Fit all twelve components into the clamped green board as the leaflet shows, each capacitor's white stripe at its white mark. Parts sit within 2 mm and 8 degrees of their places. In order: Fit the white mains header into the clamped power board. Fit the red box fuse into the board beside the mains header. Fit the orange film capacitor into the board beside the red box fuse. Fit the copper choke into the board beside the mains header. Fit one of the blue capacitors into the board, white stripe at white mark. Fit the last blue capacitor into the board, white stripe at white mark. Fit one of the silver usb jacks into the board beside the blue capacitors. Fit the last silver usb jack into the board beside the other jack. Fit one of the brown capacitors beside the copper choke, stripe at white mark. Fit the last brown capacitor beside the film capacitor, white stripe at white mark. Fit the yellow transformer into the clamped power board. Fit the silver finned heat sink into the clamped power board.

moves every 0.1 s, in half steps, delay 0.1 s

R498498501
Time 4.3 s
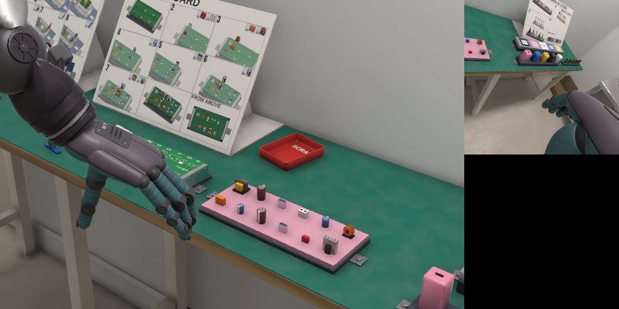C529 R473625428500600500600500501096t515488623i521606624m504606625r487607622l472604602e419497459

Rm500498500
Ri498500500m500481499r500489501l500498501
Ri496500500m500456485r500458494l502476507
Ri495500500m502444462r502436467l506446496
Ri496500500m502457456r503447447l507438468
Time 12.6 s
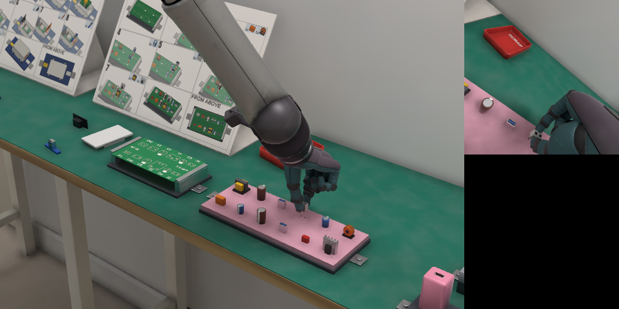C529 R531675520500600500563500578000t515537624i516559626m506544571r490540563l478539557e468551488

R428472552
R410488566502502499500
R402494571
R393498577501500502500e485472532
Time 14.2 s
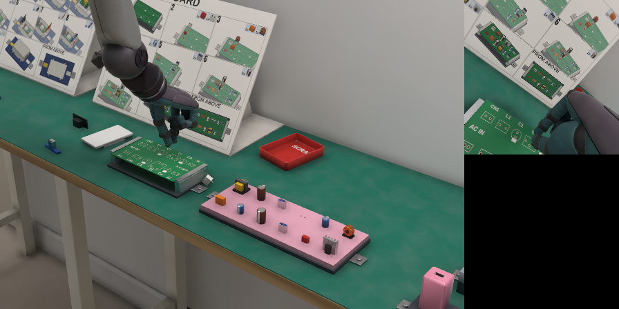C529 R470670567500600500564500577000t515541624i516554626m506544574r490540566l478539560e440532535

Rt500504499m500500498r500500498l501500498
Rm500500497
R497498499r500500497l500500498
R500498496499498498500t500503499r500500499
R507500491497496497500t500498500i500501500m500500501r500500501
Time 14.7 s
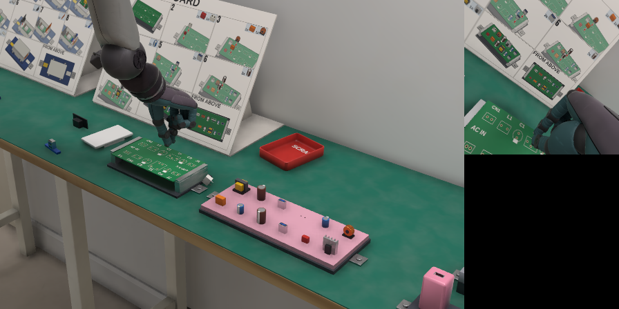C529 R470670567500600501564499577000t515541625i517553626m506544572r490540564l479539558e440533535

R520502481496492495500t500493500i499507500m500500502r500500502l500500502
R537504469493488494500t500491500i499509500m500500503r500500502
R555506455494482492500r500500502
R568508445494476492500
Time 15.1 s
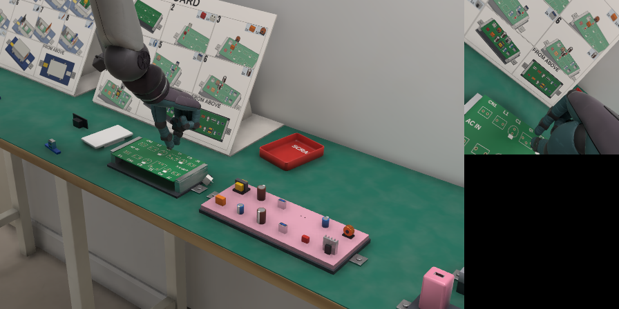C529 R472670565502600500562499578000t515538625i516556626m506544573r490540565l479539558e441533534

R570510445494474492500
R562510450494478492500
R543510463495484493500
R525510477495490493500
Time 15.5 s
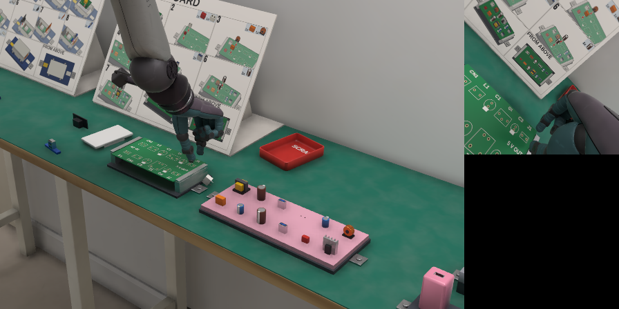C529 R484672556508600496550500587006t515532625i516562626m506544575r490540566l478539559e450535524

R512508488
hold
hold
hold
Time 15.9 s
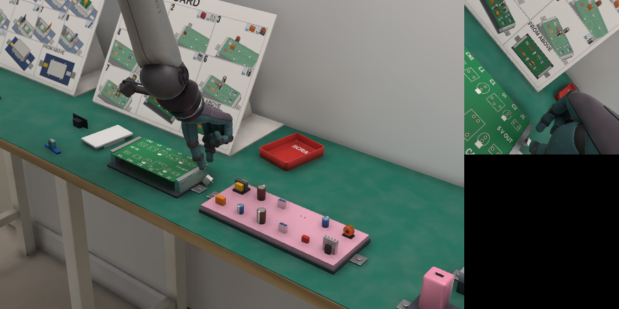C529 R488674553511599494546500589006t515532625i516562626m506544575r490540566l478539559e452537522

R498510496
R500520494
R500530494
R502530495
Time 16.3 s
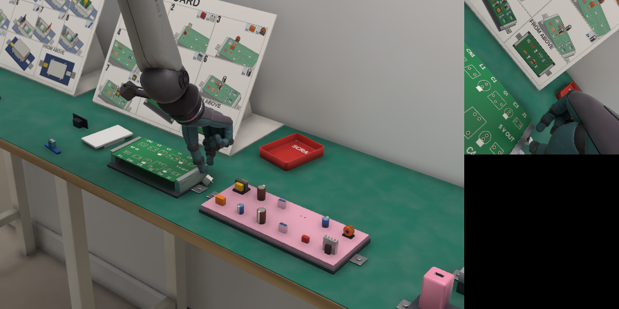C529 R488676553510599494546500589006t515532625i516562626m506544575r490540566l478539559e453538523

R501528497
R501524497
R501518497
R501512497
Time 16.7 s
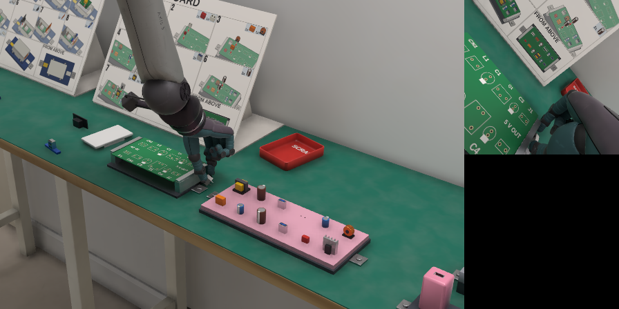C529 R489681553510599494546500589006t515532625i516562626m506544575r490540566l478539559e454543524

R499506498
hold
hold
hold
Rt500506500i500494500
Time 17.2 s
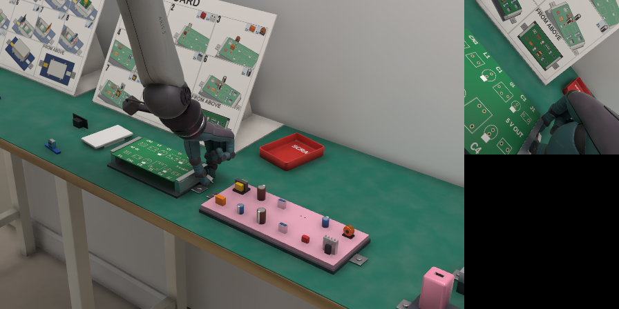C529 R489682553511599494546500589006t515532625i516562626m506544575r490540566l478539559e455545524

hold
Rt500506500i500494500
Rt500502499
Rt500503499i501494498m500500498r500500499l501500499
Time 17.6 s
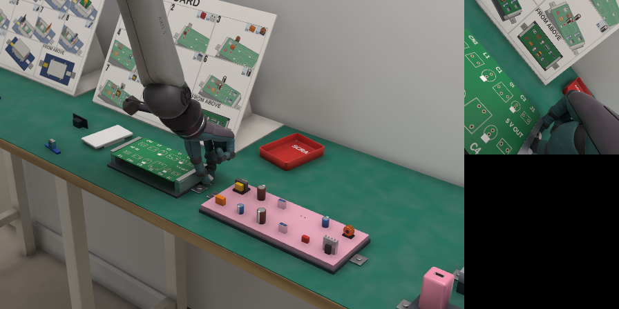C529 R489682553511599494546500589000t515536625i515559627m506544575r490540566l478539559e455545524

R498496496m500500497r500500498l501500498
R500492496r500500497
R501484493m500500498
R502474495r500501498l500500499
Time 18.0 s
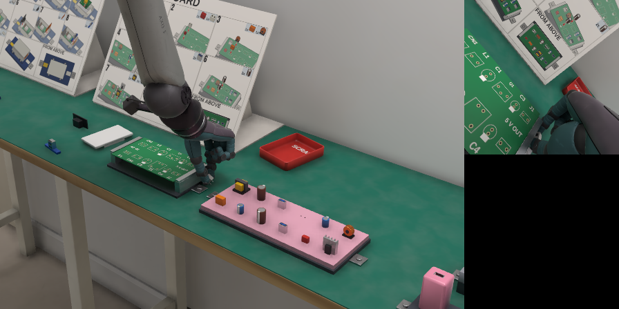C529 R489682553510599494546500589000t515536625i516558626m506544572r490540564l479539558e455544524

R502464495m500500499
R501456497
R499452498
R496454500
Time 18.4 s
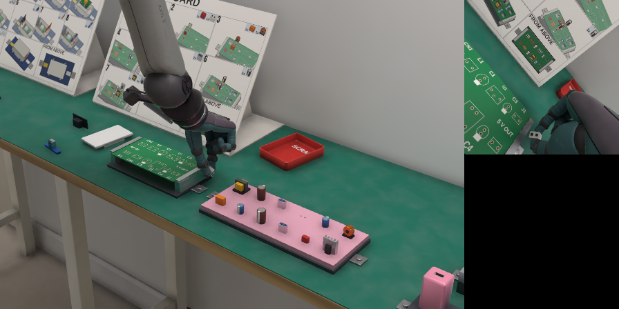C529 R490676552511599494546500589000t515536625i516557626m506544571r490541563l479539557e454540522

R496462502
R494472502
hold
hold
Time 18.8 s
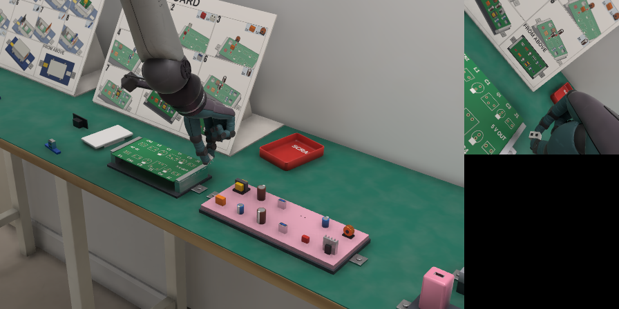C529 R489670552511599494546500589000t515536625i516557626m506544571r490541563l479539557e452534520

hold
hold
R494498500505500513500e522504460
R489500505511502526500
R483500511515506537500
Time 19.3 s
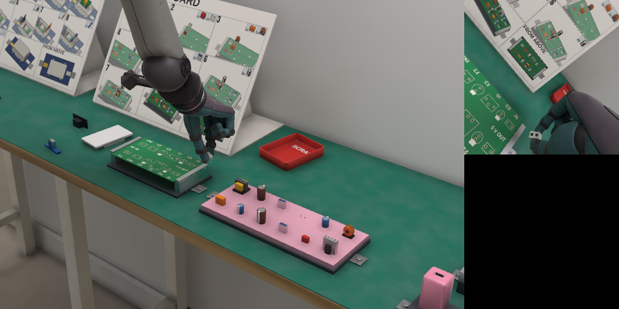C529 R488670553509599495546500589000t515536625i516557626m506544571r490541563l479539557e453534519

R473500518518510538500
R461500531519514540500
R446502542521518539500t501504499i500496499m500500499
R433504552521522539500
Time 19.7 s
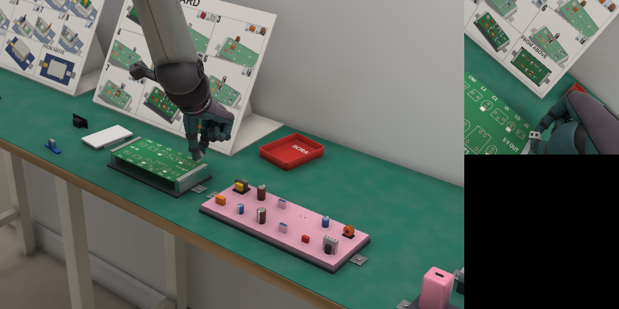C529 R485671555491600502549502587000t515536625i516557626m506544571r490541563l479539557e462538500

R423506558523524538500
R414508560523524538500
R416510559524524538500
R424510551526522537500
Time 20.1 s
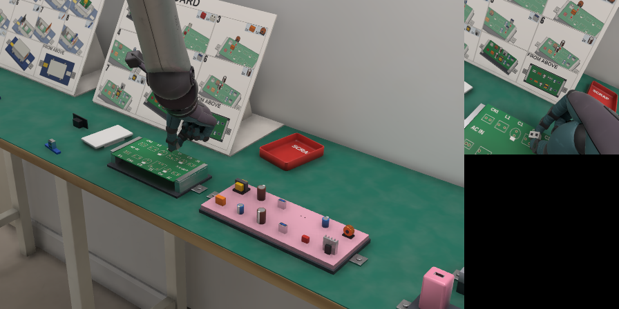C529 R473671565470594516559505581000t515536625i516557626m506544570r490541563l479539557e466545494

R433512543528520536500e521566478
R450510532528516536500e524580453
R462508524527512534500e522588434
R479506513523506529500
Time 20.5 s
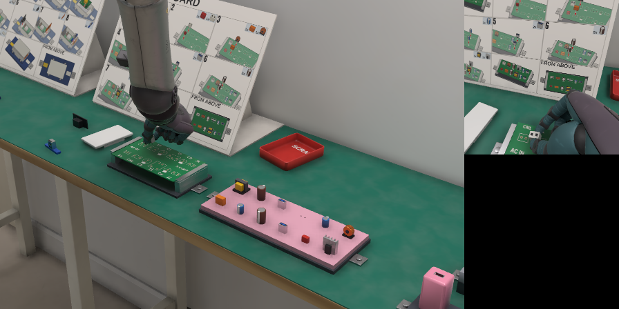C529 R460673575453580536568507573000t515536625i516557626m506544570r490541563l479539557e469555491

R489506505520504522500
hold
R495502498e502518484
hold
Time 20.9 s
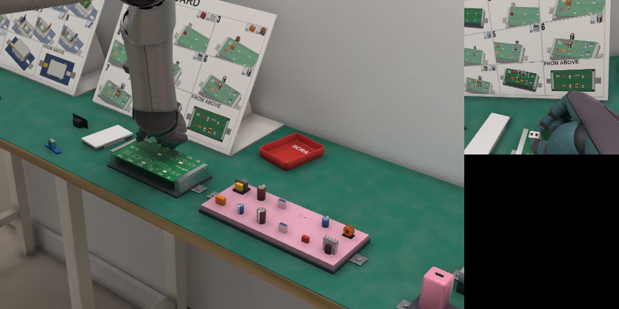C529 R457674577444568547569508572000t515536625i516557626m506544570r490541563l479539557e471566482

hold
hold
hold
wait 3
R500502500500498500500
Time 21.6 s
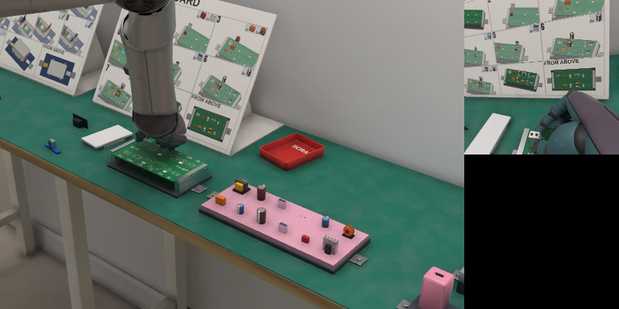C529 R457674577443568547569508572000t515536625i516557626m506544570r490541563l479539557e471567481

R500508500
R500510500
R497512499500498500500
hold
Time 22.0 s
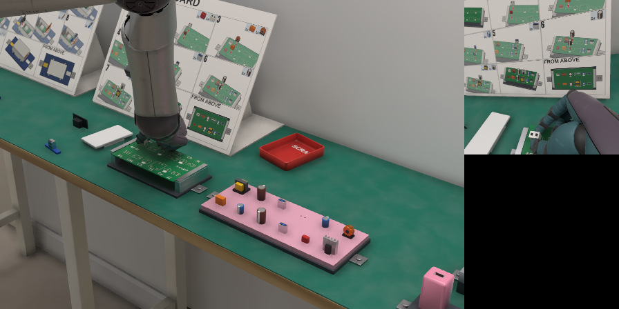C529 R457675577443568546568508573000t515536625i516557626m506544570r490541563l479539557e471567482

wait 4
Rt500503499i500497499
Rt500501500i500499500
Rt500499500i500501500
Rt500497500i500503500
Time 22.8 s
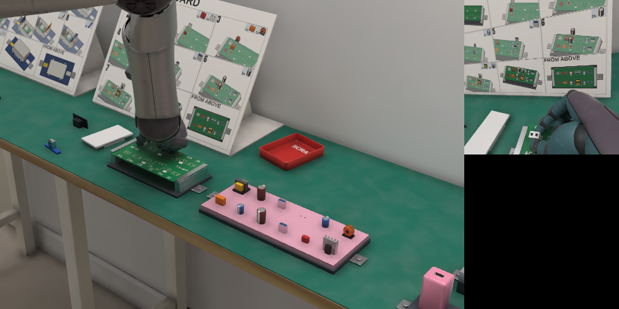C529 R457676577442568546568508573000t515536625i516557626m506544570r490541563l479539557e471568483

Rt500495500i499505500
Rt500495499i499506499m500500502r500500502l500500501
Rt500497500i499504500l500500502
Ri500503500m500500502
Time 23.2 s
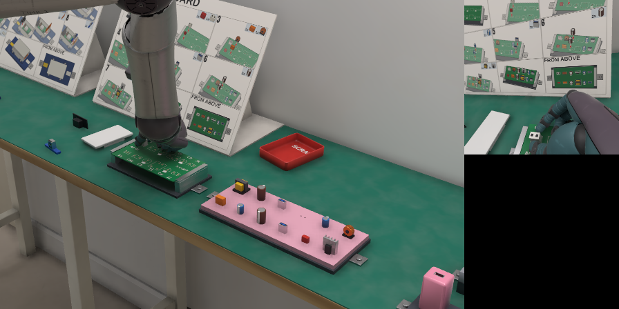C529 R457676577442568546568508573005t515532625i516560626m506544570r490541563l479539557e471568483

Ri500501500m500500502r500500502
Rt500501500l500500501
Ri500499500
hold
Rm500499501
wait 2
R497492499
R497484499
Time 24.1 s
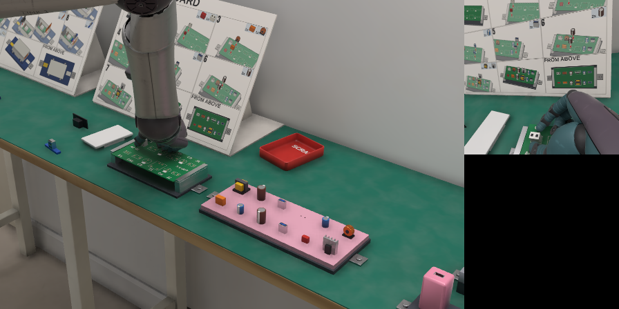C529 R457676577443568546568508573007t515531625i515562626m506543575r490541566l478539559e471568483

R499470498
R499462498
R497454499
R499454498t500503499i500498499
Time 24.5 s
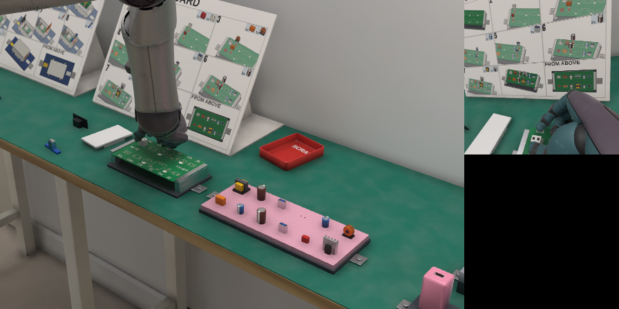C529 R457673577443568546568508573007t515531625i515562626m506543575r490541566l478539559e471565482

R503466492495500493500t500502500i500499500
R509480485491500489500i500499500e496472484
R523490471487498484500e495472483
R536494457486498482500
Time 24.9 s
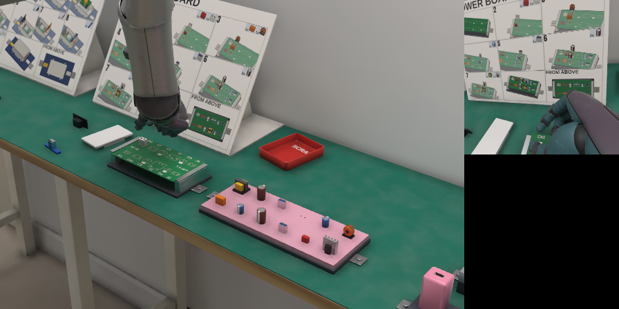C529 R458667577444569545568508573005t515533624i516561625m506543575r490541566l478539559e470559481

R556494437485498480500
R572494422485498480500
R584494411485498480500
R590496404486496482500
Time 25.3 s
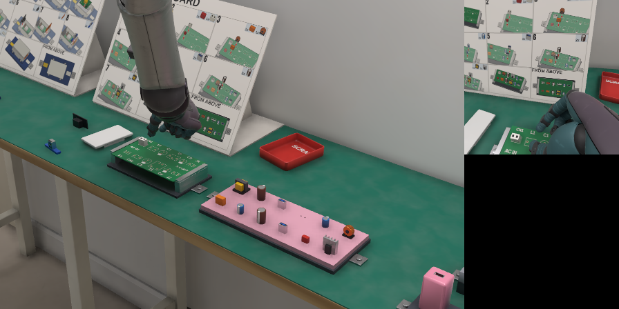C529 R466666568452579538568506573005t515533625i516561625m506543575r490541566l478539559e469552478

R591496401486496482500
R591494401486496482500
R593494401485496480500
R593492401485494480500e490474502
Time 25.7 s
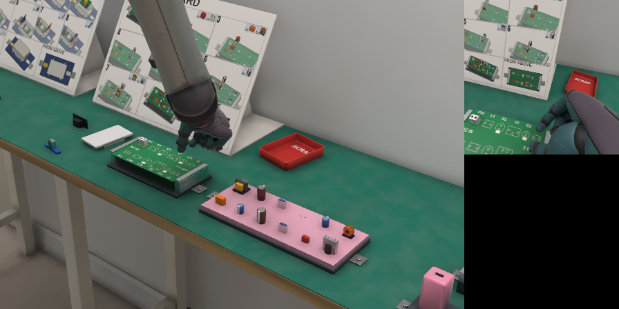C529 R482666552460586530567505574005t515533625i516561625m506543575r490541566l478539559e466543479

R591494401485494480500e493482499
R593494401485494480500e496490495
R593496401485494480500e497496493
R593496401485494480500
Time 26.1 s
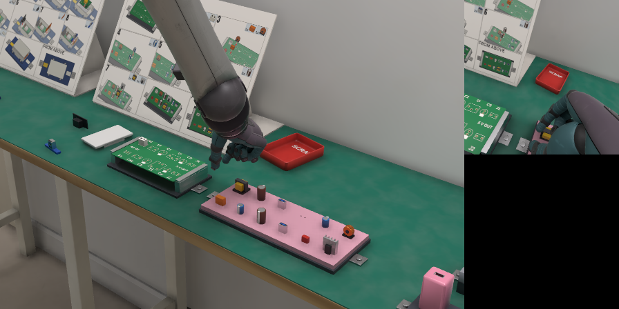C529 R498666535469593522566504575005t515533625i516561625m506543575r490541566l478539559e465540478

R591496401487496479500
R591496401487496479500
R588496405487496479500
R585496408487496479500
